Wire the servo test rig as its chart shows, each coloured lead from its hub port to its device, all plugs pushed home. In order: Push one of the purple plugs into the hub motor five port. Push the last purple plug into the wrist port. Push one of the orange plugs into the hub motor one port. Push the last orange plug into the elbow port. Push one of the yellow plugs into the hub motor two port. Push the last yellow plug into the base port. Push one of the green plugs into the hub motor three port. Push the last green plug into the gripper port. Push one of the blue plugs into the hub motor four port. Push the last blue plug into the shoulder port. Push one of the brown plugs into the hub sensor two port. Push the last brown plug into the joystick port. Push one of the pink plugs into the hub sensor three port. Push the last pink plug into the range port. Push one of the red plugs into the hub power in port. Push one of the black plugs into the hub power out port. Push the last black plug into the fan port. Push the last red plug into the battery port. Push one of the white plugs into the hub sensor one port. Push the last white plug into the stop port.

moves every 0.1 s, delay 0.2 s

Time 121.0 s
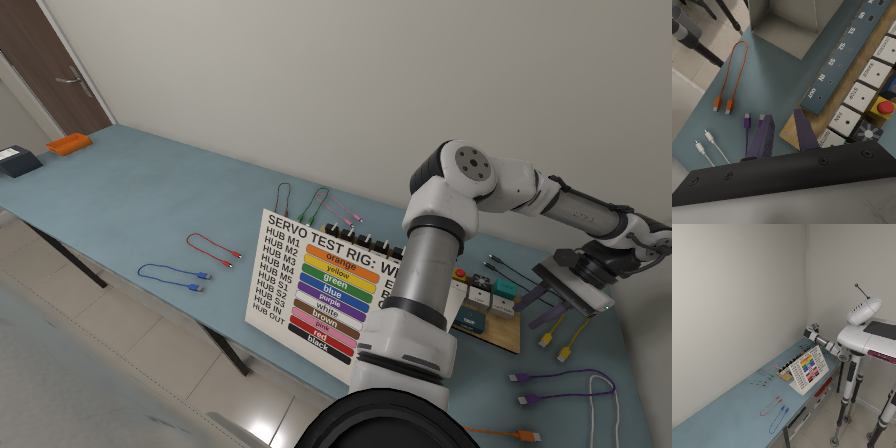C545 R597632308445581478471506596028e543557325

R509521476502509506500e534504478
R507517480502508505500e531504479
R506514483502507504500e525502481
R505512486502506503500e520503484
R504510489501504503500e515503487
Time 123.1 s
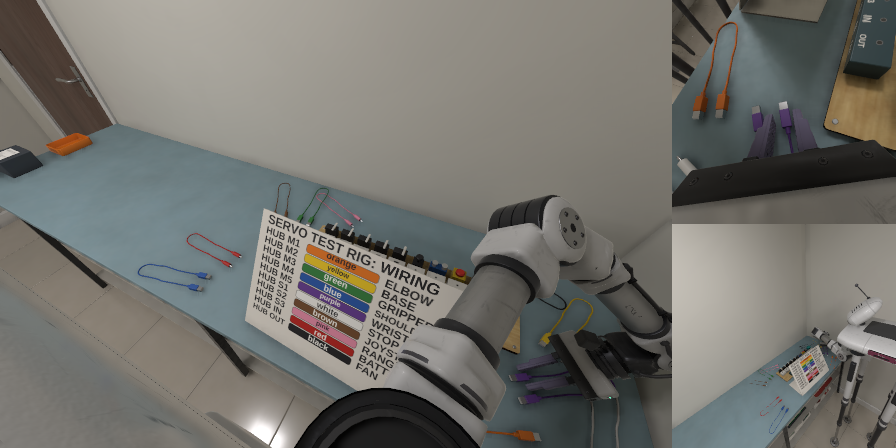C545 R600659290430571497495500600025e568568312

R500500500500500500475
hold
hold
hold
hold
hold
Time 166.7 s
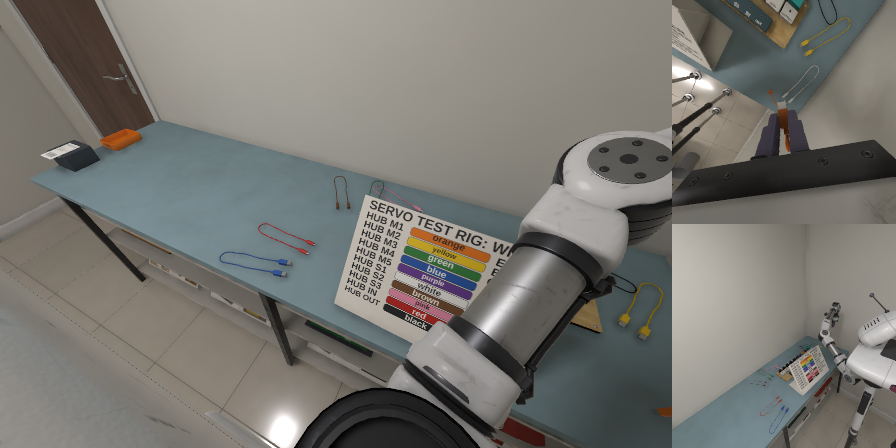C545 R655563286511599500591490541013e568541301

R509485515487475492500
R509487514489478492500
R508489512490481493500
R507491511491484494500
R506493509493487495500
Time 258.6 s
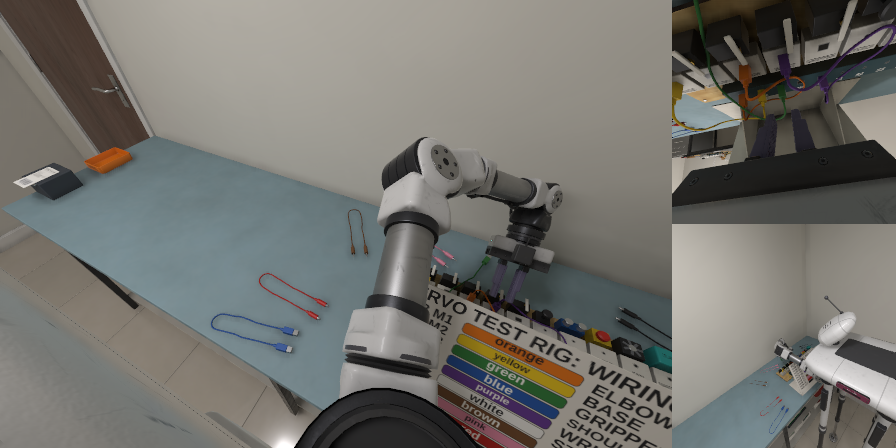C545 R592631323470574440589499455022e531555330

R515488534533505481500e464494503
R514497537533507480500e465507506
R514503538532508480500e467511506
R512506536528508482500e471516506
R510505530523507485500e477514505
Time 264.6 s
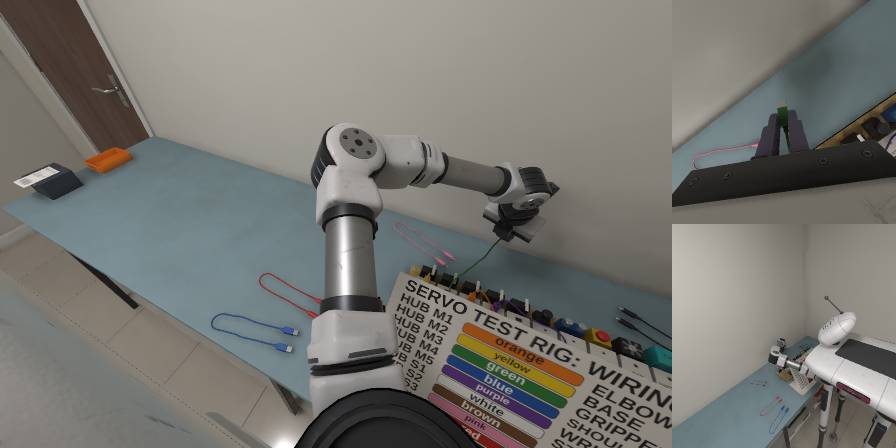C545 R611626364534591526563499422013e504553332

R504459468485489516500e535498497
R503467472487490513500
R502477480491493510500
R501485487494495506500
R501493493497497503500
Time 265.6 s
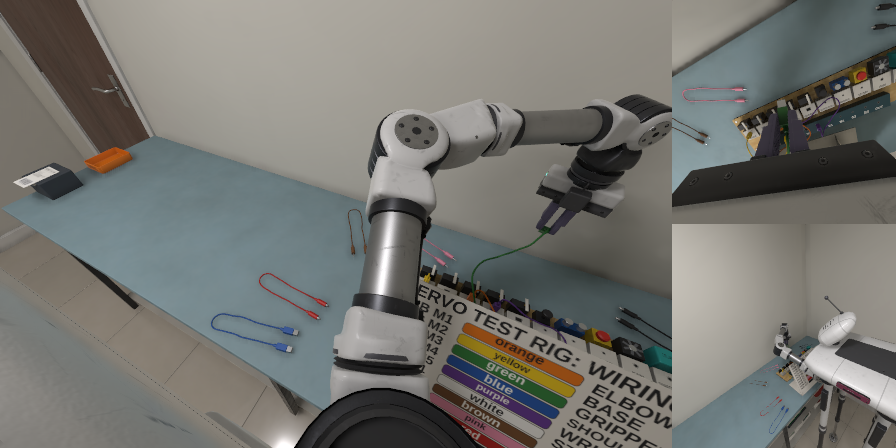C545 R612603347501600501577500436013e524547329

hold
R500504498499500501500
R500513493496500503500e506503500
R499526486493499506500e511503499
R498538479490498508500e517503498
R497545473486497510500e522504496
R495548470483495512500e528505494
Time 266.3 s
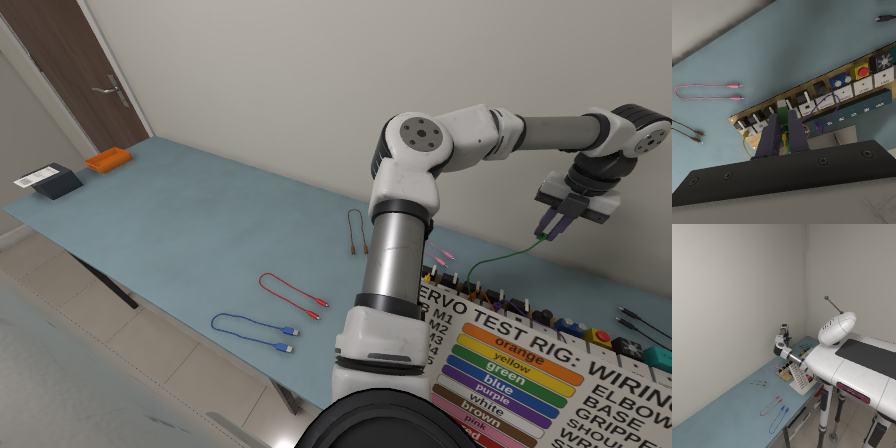C545 R612608344497600496577500437013e526548329

R495546469481494514500e532510493
R496542469480493514500e535513492
R497536471480492513500e534516492
R499529476481491511500e531516491
R501522481484492509500e527517492
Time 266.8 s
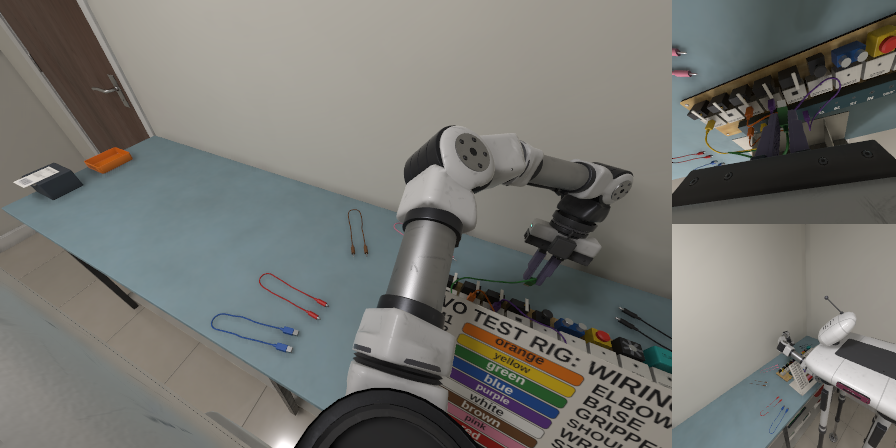C545 R610631329478592467582499443013e540552326

R502515487488494507500e521515493
R501509492492496504500e513510496
R500505496496498502500e506504497
hold
hold
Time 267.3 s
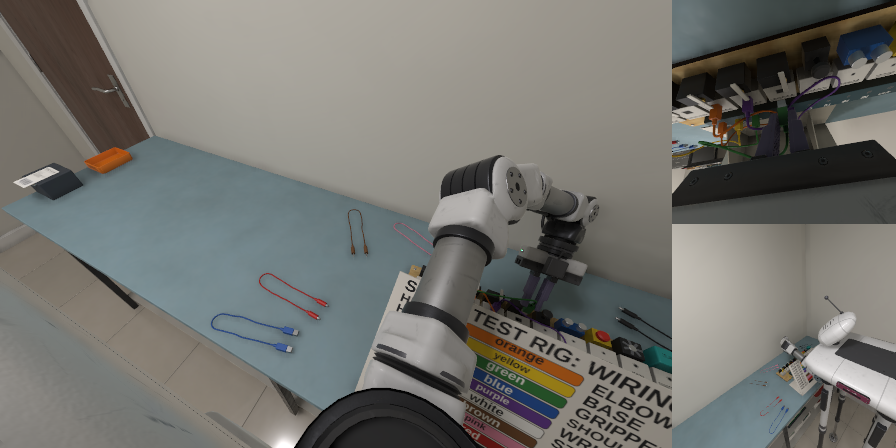C545 R610641320471576442589499454013e552559322

hold
R499505499498500501500e498510503
R499511497497500501500e498519506
R499512497e497518506
R500508499e497511504
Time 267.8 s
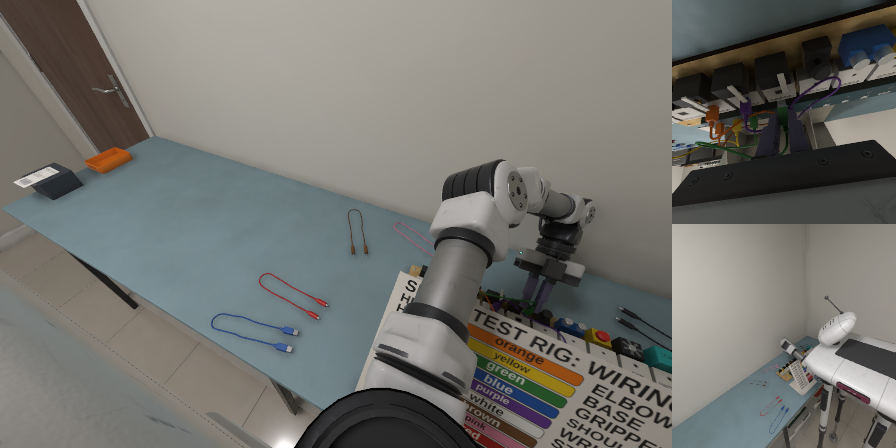C545 R610643320470574440589499454013e552560322

R500504500e497507503
R499504500e498509504
R500505500e497508503
R500505500e498509503
Re499506502
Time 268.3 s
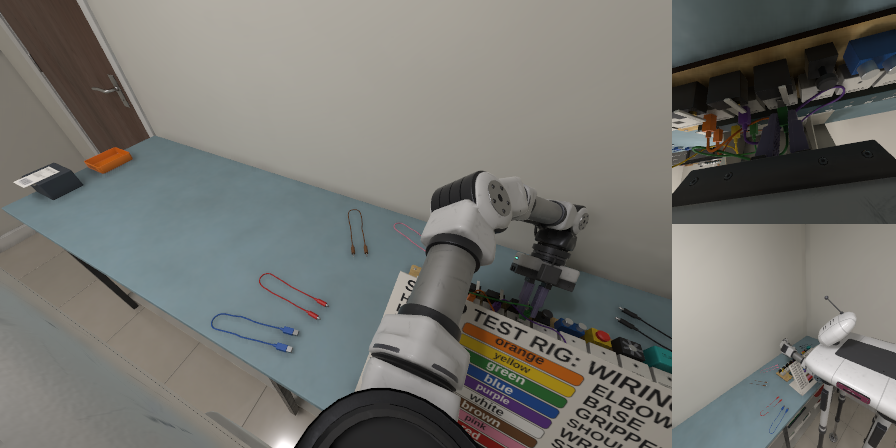C545 R610646319470574439589499454013e551567324

hold
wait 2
R500504499
R500506499
R500508499
R500509499
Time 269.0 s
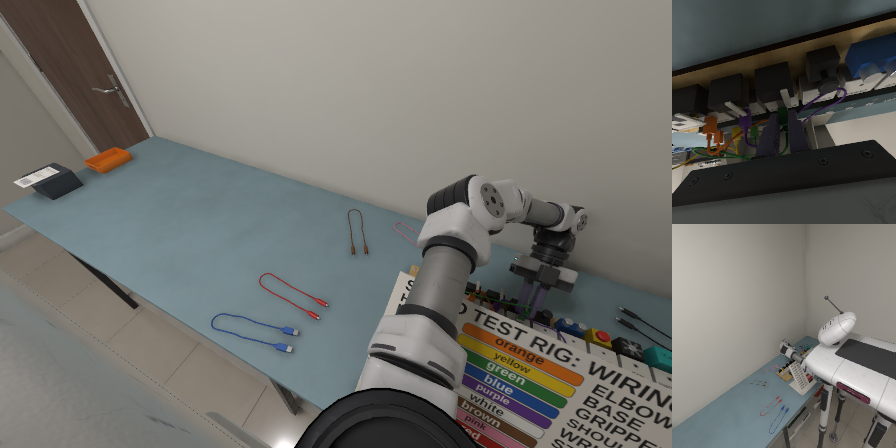C545 R610647320470574440589499454013e550569325

R500510498501500500500
R500512498
R500513498
R500512499
hold
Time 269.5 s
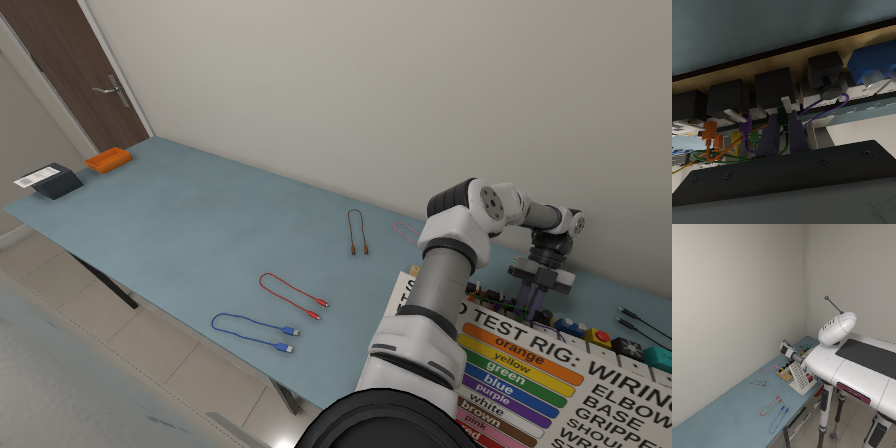C545 R610649320470574440589499454013e551571325

R500511498
R500507498
R500503498
R500501499500500500500
R500500499
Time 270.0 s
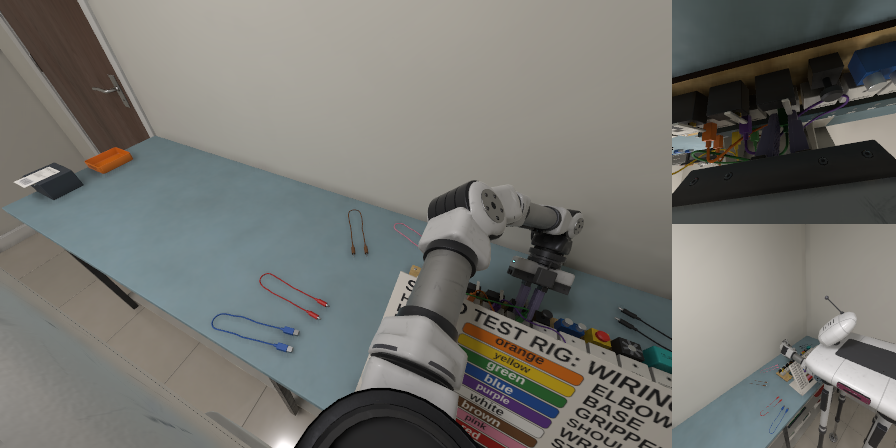C545 R610649320469573439589499454013e551571325

R500503499
R500506499
R500504499
R500502499500500500510
R500502499500500500509
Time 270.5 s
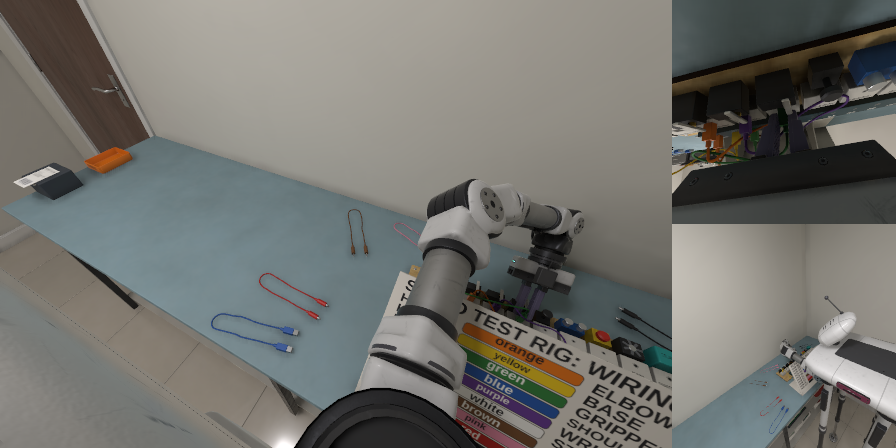C545 R610649320469573439589499454013e551571325

hold
R500501499
hold
hold
hold
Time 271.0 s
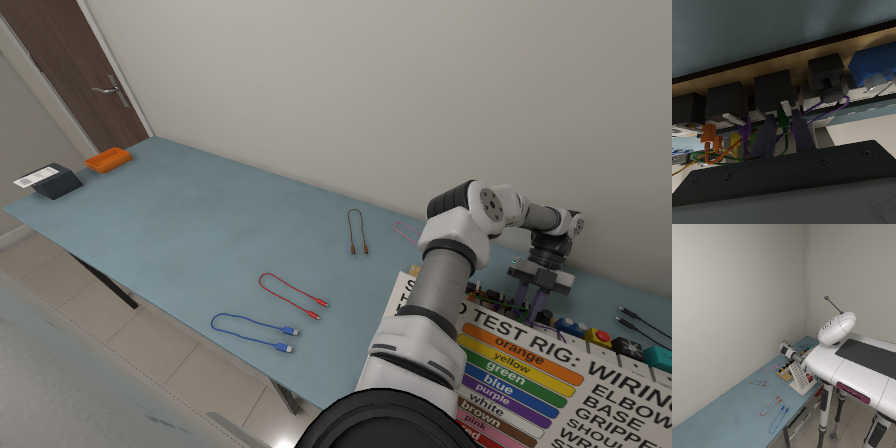C545 R610650319469573439589499454022e550571325

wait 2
R501497502
R502493504
R504484508
R505475511
R504466513502503498500
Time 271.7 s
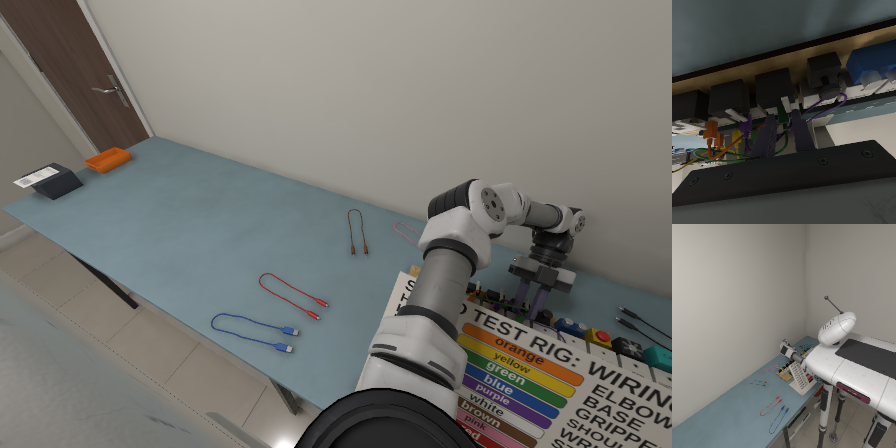C545 R610648320469573439589499454022e551571325

R501462514506507495504e497470497
R495462515511514491500e488459498
R489466516515520488500e475458502
R482472516517526484500e458465509
R475478517517529481500e443474514
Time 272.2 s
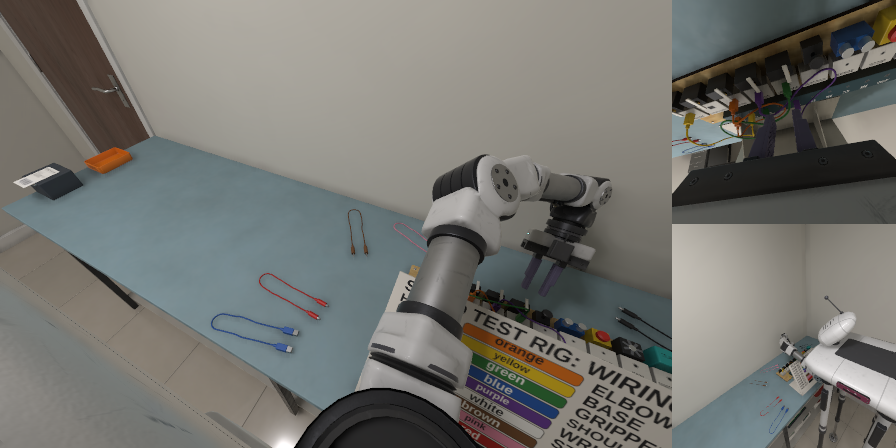C545 R610631327469582451582497443026e549560323

R466486516514532479500e428489518
R459491516510534479500e418507519
R451495516506535479500e410513514
R446498516504536478500e407513504
R443499515503536478500e406514494
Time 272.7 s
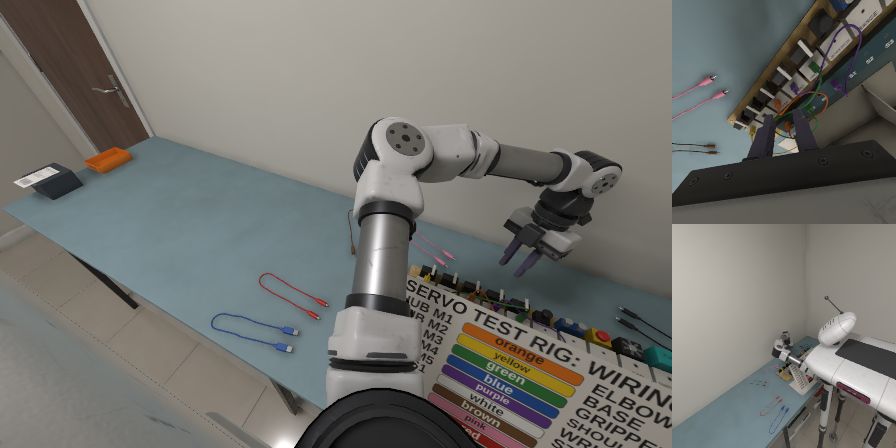C545 R595622335486598487539493408026e520550330

R443500514502536479500
R448499513502533482500
R456499510502528484500
R469499507501521488500
R480500504500514492500
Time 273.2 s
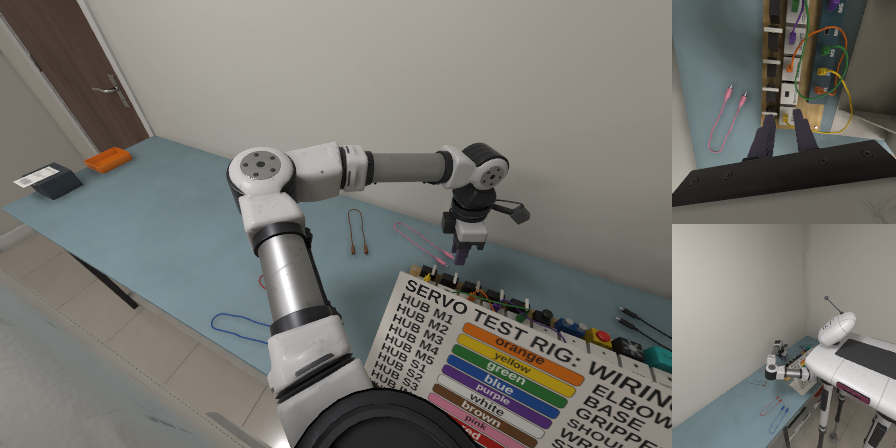C545 R568621343516598492478496403026e475559327

R490501502
hold
hold
hold
B499498504
B498492515
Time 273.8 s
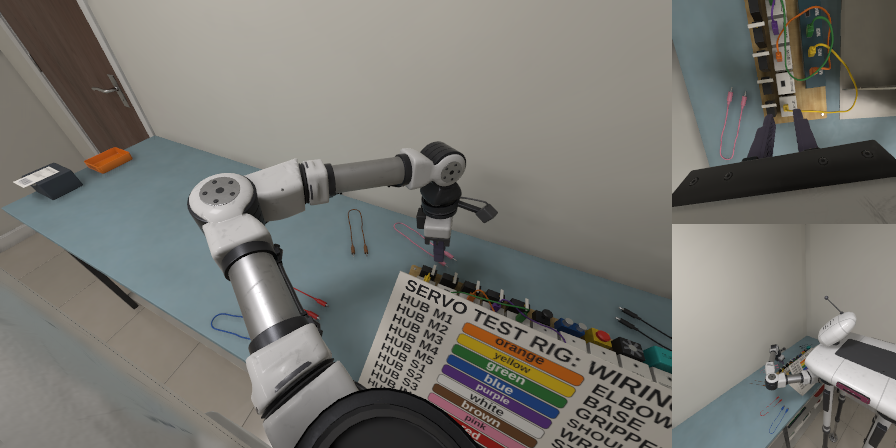C545 R561621344524596489462500408026e461566322

B495483532
B493474549
B491467562
B491462569
B490461572
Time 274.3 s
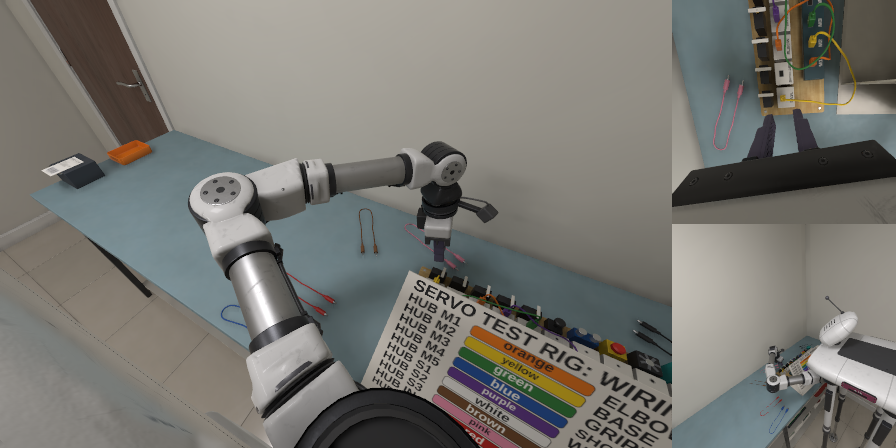C545 R561621344524596489462499407026e461566322

B491462569
B492467562
B493473551
B495482536
B497491518
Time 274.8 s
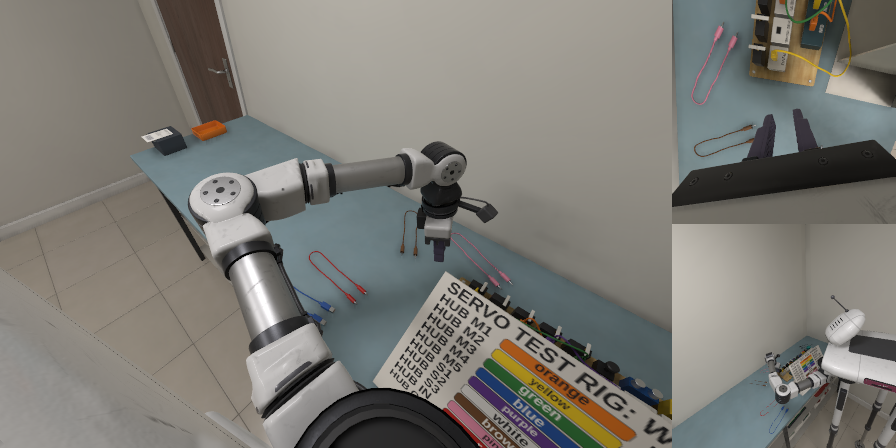C545 R561621345524596490462499407026e461566323

hold
R500500501
hold
hold
hold
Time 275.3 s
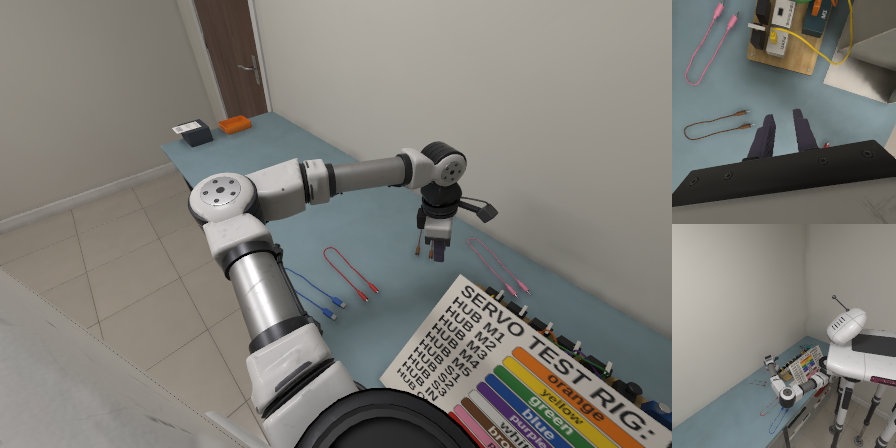C545 R561621344524596489462499407026e461566322

hold
R494502500499501499500
R485504500498503497500
R472508500497505494500
R460512500496507492500
R449516500494508490500
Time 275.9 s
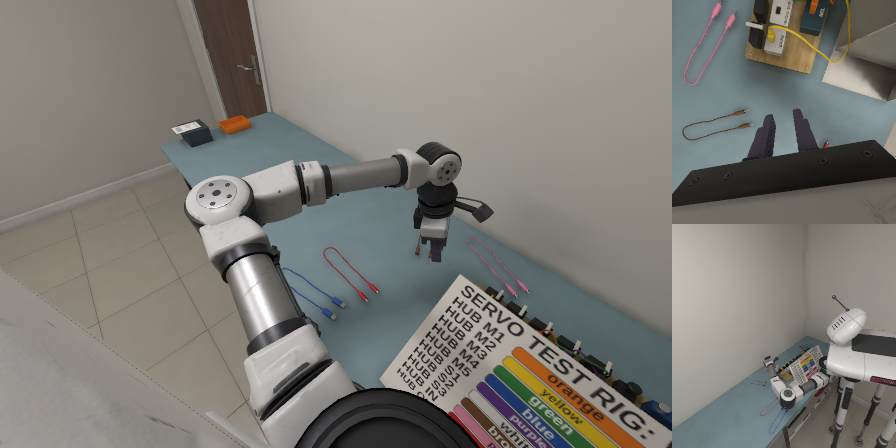C545 R558621345525596488460499408026e459568321

R442517500493510488500
R439519500493510488500
R440520498493510488500
R444523496493508489500
R449525493493506490500
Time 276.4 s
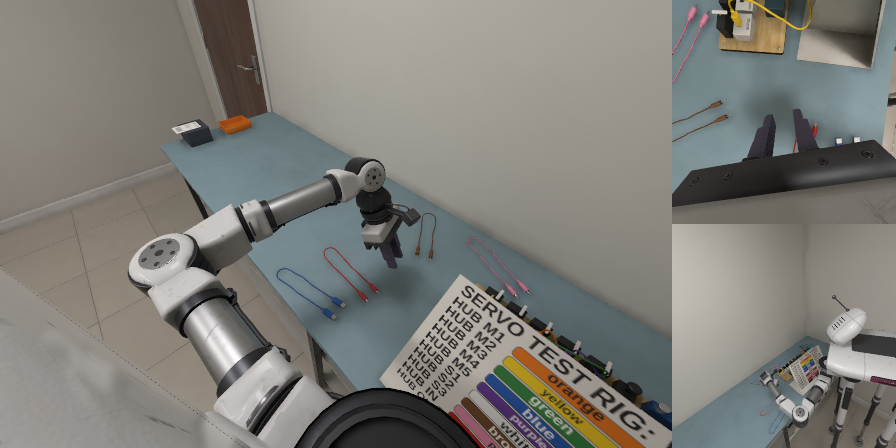C545 R533629345540588475447499415026e439584305

R455529490493504491500
R459532488494502492500
R465531489495500493500
R471526490495500495500
R480518492496500497500
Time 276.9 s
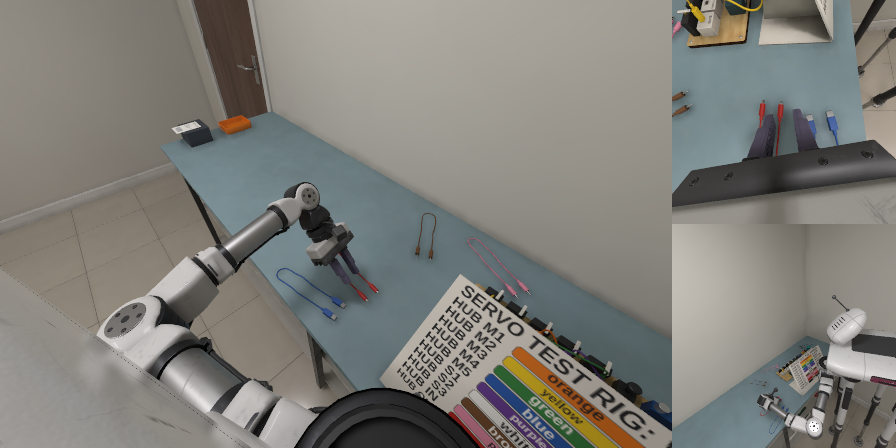C545 R509642341552576461440500420026e430599288

R487511495498500498500
R493506498
R497503499
hold
hold
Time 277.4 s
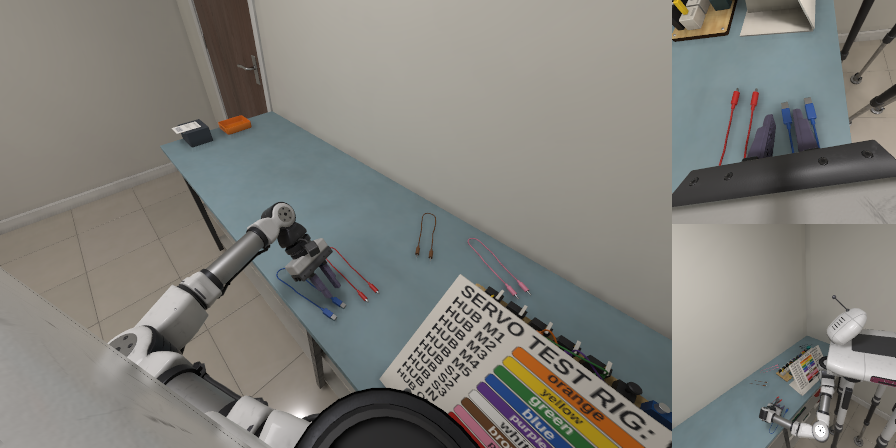C545 R499650338557571458440500420026e428605281

hold
R501504500
R502508499
R504513497499501500500
R505515496
R505515495
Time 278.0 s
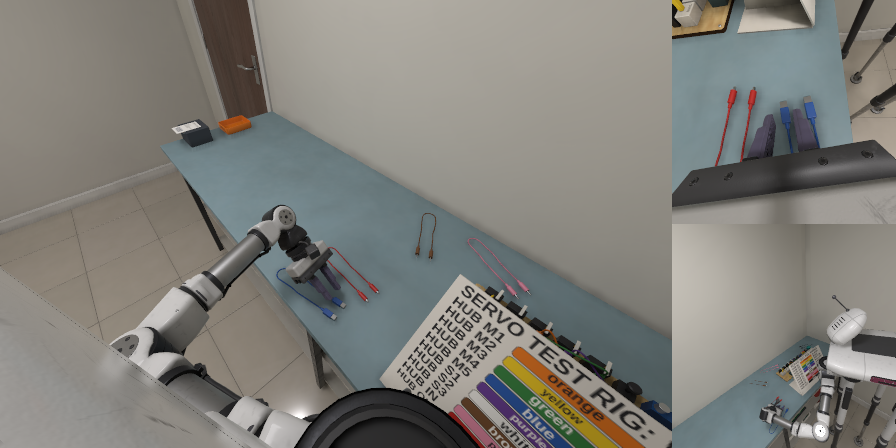C545 R499653338556571458440500420026e428606281

R505513496
R503509497
R502505499
R500502500
R500501500500500500474
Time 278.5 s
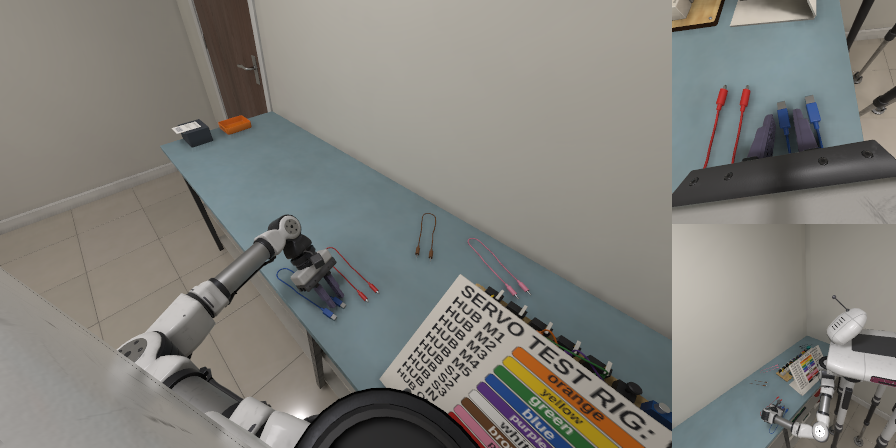C545 R501659336556571457439499421026e429609281

hold
hold
hold
hold
hold
hold
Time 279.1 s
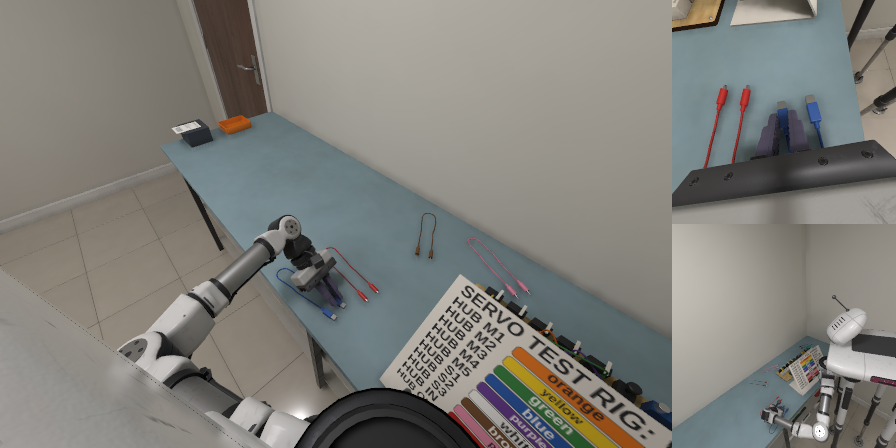C545 R501659336556571457439500420013e429609281

hold
R500499499
R500496499
R500491499501501501500
R500486499502502502500
R501480498503503503500
R501474498504504504500
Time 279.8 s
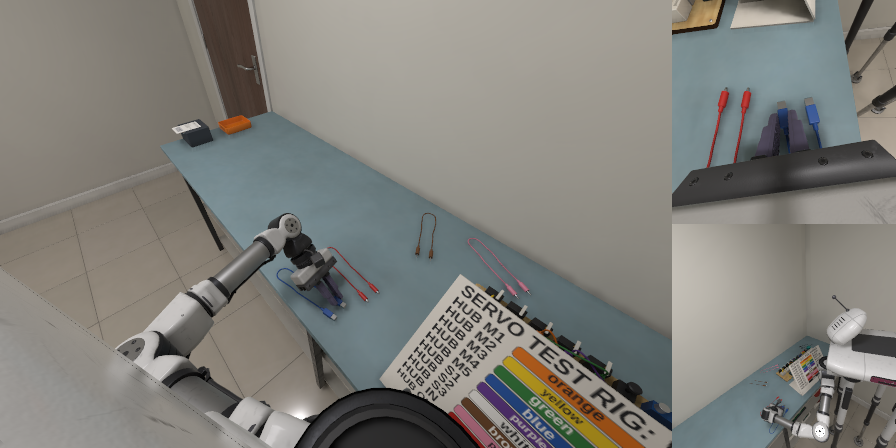C545 R501657336555572457439500421013e429608281

R501467497506506505500
R501462496508507506500
R501456494510509508500
R500451493512511509500
R500444492514513510500
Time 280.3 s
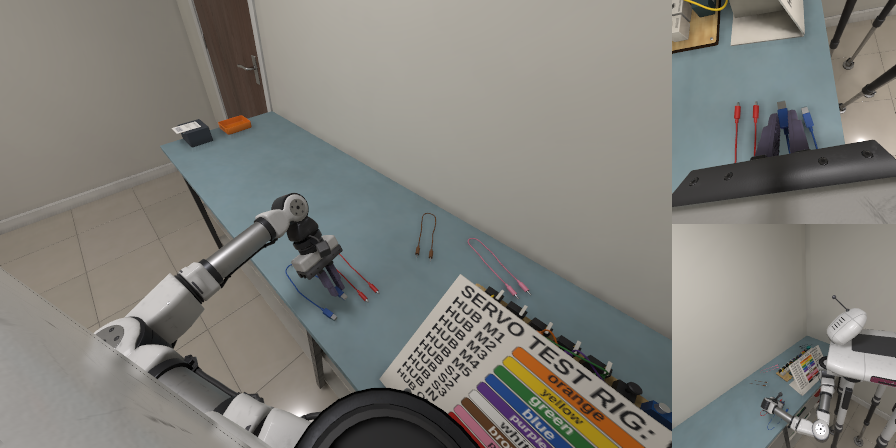C545 R502642334545580460432502427013e427599282

R500440490516515510500
R501436490519517511500
R502434490521519511500e501440495
R507434492522520511500e505433493
R511436494522520510500e509442495
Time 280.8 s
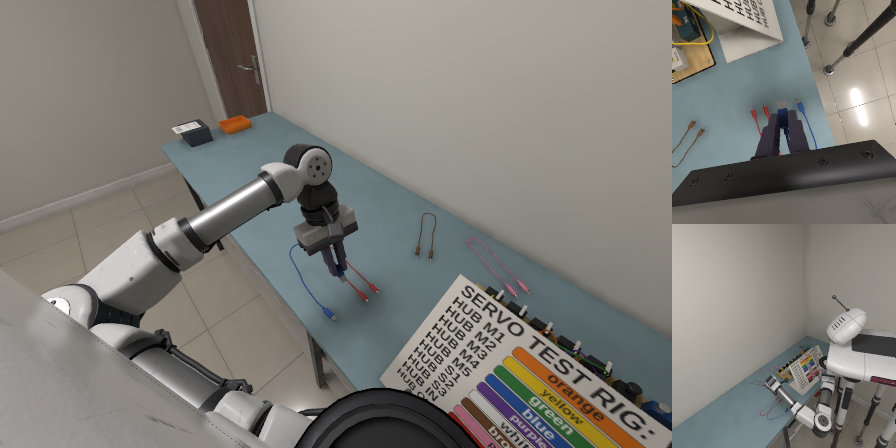C545 R502612329520596478415506448013e425577283

R518440497521520508500e512458502
R523444500521521507500e514467507
R530450503520520505500e518470513
R536455506519519504500e520472517
R542461510517518503500e525476525
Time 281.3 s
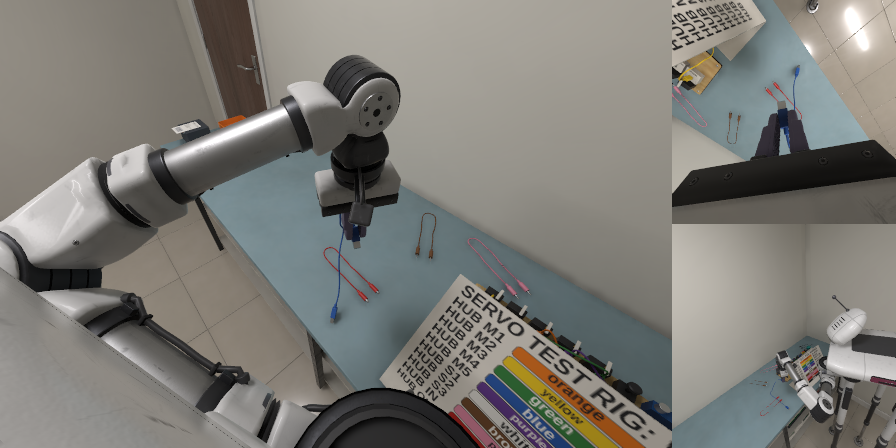C545 R510582327503599512402505483013e430551282

R548466513515517502500e530481533
R554472516512514501500e538486542
R560477518510512500500e544484542
R565483521508511500500e549481538
R568487523506510500500e555490542
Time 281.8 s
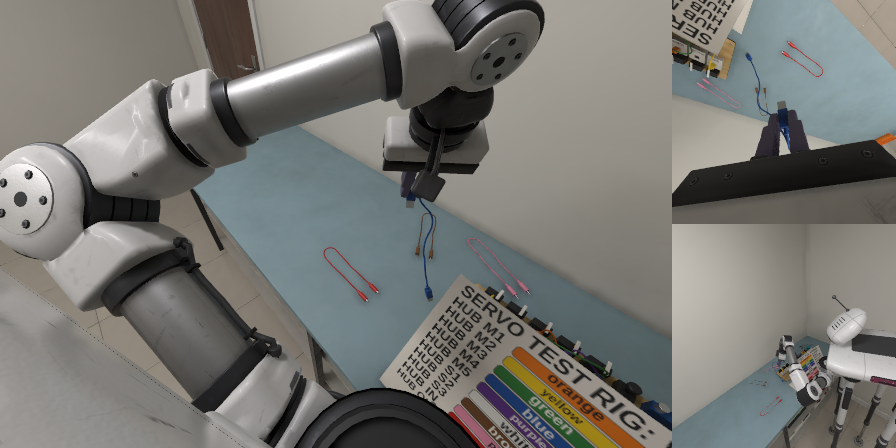C545 R533565333505593536401501512013e443540296

R569491522504508499500e559496541
R570495521503506499500e563505542
R570497516503505499500e564502533
R570499511502504499500e564501525
R569500506502504499500e566505521
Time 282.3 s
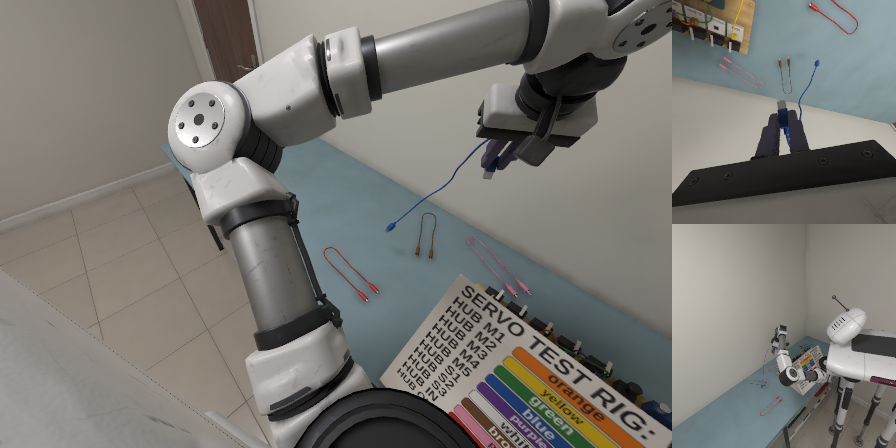C545 R567559343511590542404500526013e472535316

R569501502501503499500e567506516
R569502496501503499500
R568501491501503499500
R567501485
R566502481501502499500
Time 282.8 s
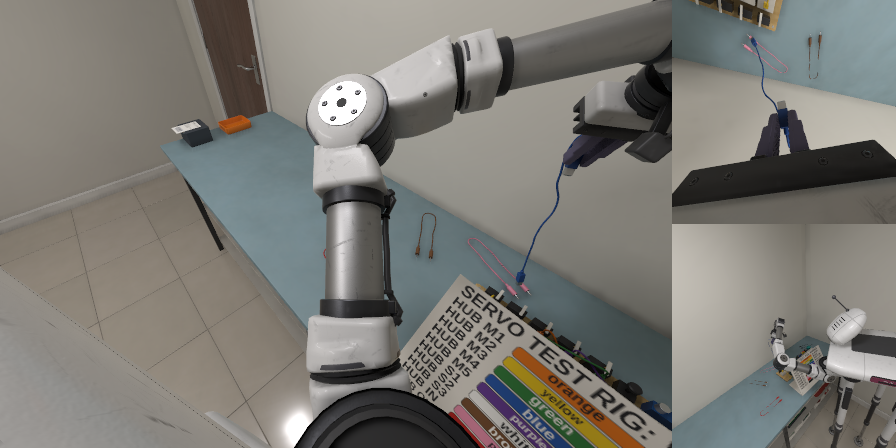C545 R601559343514589542405500532013e505536325

R566503476
R564504473
R560507470500499500500
R555510470500497500500
R549515472500494499500
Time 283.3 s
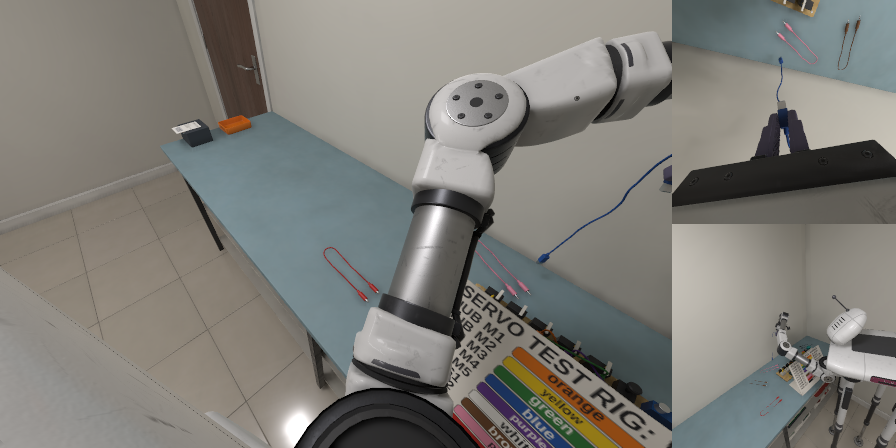C545 R634560332516589543406500534013e537534318

R542520475500491499500
R532524477500488499500
R523526478500485500500
R512528479500481500500
R504530480500478500500
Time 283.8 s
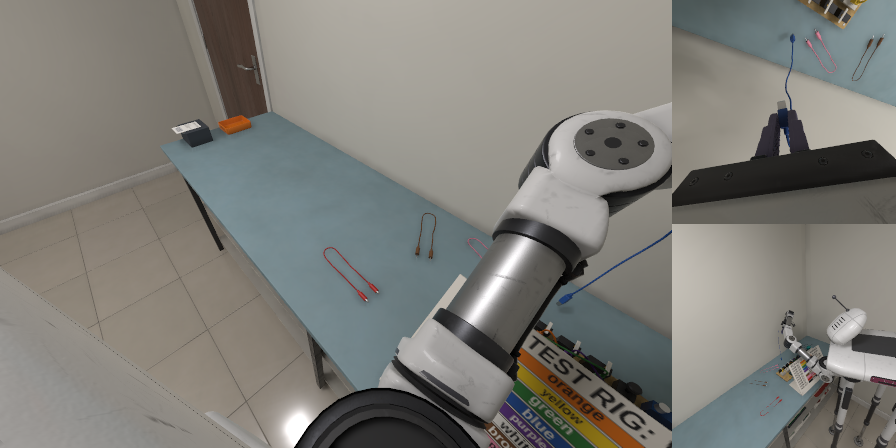C545 R655569318510589544402500521013e562538305

R493532482500475499500
R485534483499473499500
R478534485499471500500
R475534486499471500500
R473531487499472500500
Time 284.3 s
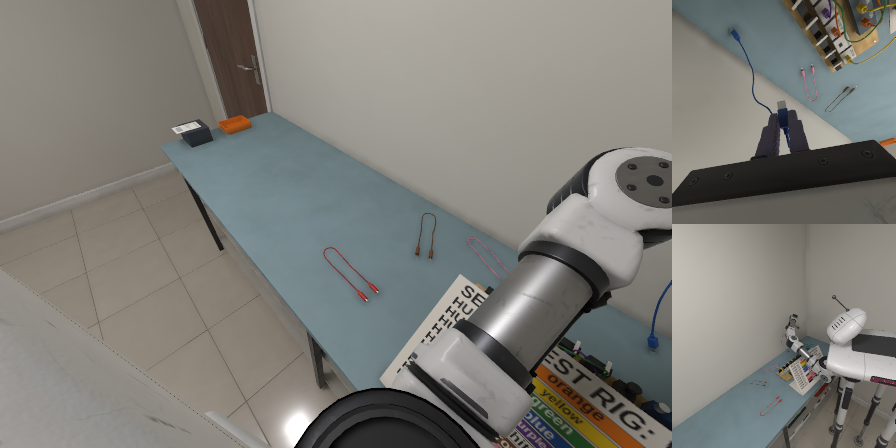C545 R654584309492590544402501480013e571545300

R473527488499474500500
R474521489498477500500e492501509
R476517489498480500500e490494507
R479512491499483499500
R483510492499486499500
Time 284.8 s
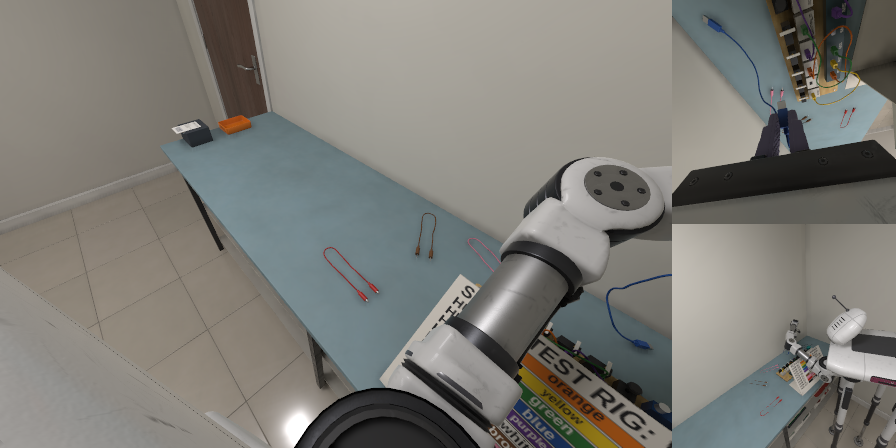C545 R640598303474590534421500439013e569550304

R488508495499490500500
R492506496500494501500
R495503498500497500500
R498501499500499500500
hold
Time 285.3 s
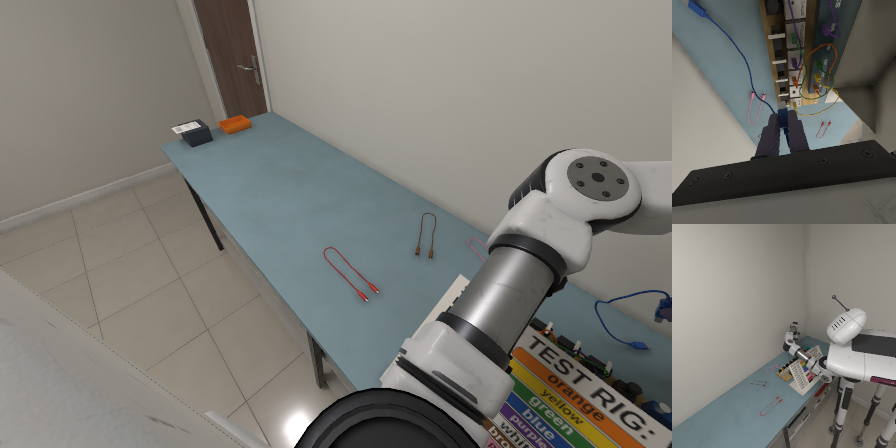C545 R634602300468590528433500425013e566549308

hold
hold
hold
R499503499500498500500
R496510497501494501500e502499498
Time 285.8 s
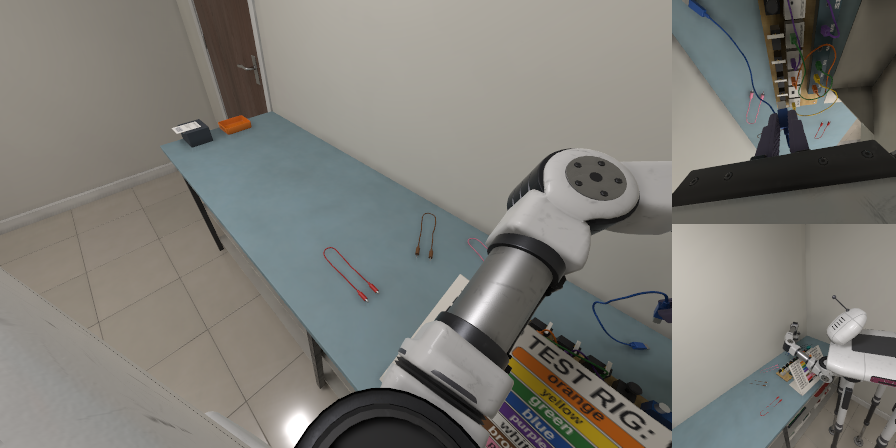C545 R633602299468591528434500425013e566549308

R492520494502489503500e504499496
R487529491503482504500e506499494
R482537488503475506500e507500493
R478543485503468508500e509504493
R475545482503462509500e509506494
